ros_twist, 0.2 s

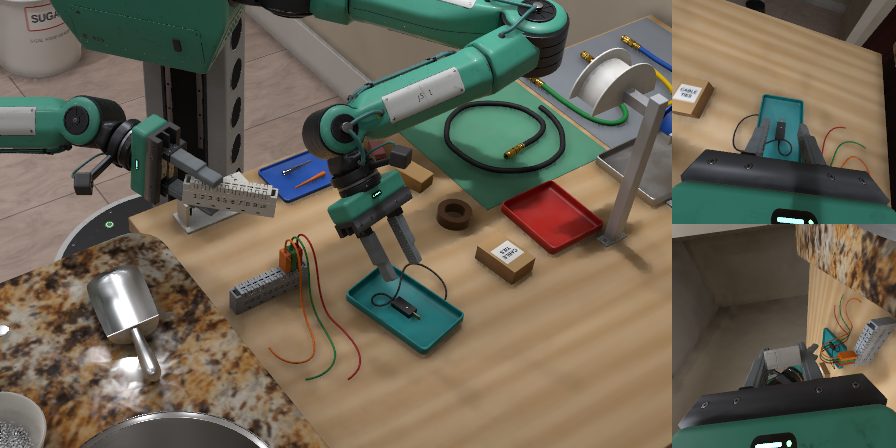R 551 281 1047, 33 94 -8, 1 -9 -100, 39. L 490 539 936, 35 61 -71, 87 -50 0, 41. Camera 1530 645 1973, -72 -14 -68, -25 97 7

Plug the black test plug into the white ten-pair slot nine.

right_twist: {linear: {x: 0.002, y: 0.000, z: -0.001}, angular: {x: 0.00, y: 0.00, z: 0.00}}
right_gripper: {position: 0.029}
left_twist: {linear: {x: 0.001, y: 0.000, z: -0.038}, angular: {x: 0.02, y: -0.01, z: 0.00}}
left_gripper: {position: 0.041}
